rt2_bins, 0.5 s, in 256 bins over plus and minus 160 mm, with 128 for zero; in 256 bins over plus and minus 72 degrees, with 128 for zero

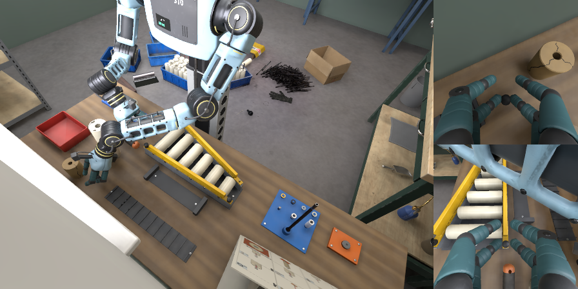R 381 45 901, 0 67 -75, 100 -1 0, 13, tips 19 -15 131, 19 15 131, -19 15 131, -19 -15 131. L 597 -21 813, 51 -26 -82, -47 -88 0, 30, tips 19 23 131, 19 -23 131, -19 -14 130, -19 15 130. Base. Camera 688 527 1555, -53 -29 -80, -56 83 7

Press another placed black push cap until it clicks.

0 129 128 139 128 128 128 223 128 128 128 128 128 128 128 128 128 128 128 128 81 205 157 128 128 156 187 128 128 128 128 128 128 128 128 128 128 128 128 128 128 128
